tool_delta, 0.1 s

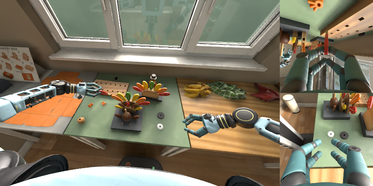R 255 500 173, -72 69 9, 11 -2 99, 23, tips 19 -20 131, 19 20 131, -19 20 131, -19 -20 131. L -286 499 430, 82 47 33, -39 2 92, 3, tips 19 9 130, 19 -10 130, -19 -5 130, -19 5 130. Base. Camera 634, 0 78 63, 100 0 0

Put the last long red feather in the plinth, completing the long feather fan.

R500500500500500500499t500500500i500501499m500500500r500500500 L500454513538465515497t500488494i500520490m500519489r500481489 B500500500
